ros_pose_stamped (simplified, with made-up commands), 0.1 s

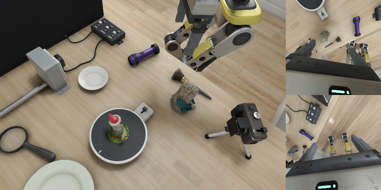R 431 12 346, 0 0 -100, 0 -100 0, 110. L 321 456 281, 1 0 -100, 3 -100 0, 110. Camera 474 828 604, -10 -51 -86, -100 6 8
right_pose: {position: {x: 0.4313, y: 0.0124, z: 0.3459}, orientation: {x: -1.000, y: 0.000, z: 0.000, w: 0.000}}
right_gripper: {position: 0.1100}
left_pose: {position: {x: 0.3205, y: 0.4565, z: 0.2806}, orientation: {x: 1.000, y: 0.013, z: 0.005, w: 0.001}}
left_gripper: {position: 0.1100}

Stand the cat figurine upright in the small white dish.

right_pose: {position: {x: 0.4313, y: 0.0126, z: 0.3460}, orientation: {x: -1.000, y: 0.000, z: 0.000, w: 0.000}}
left_pose: {position: {x: 0.3383, y: 0.4827, z: 0.2696}, orientation: {x: 0.997, y: 0.069, z: 0.040, w: 0.007}}
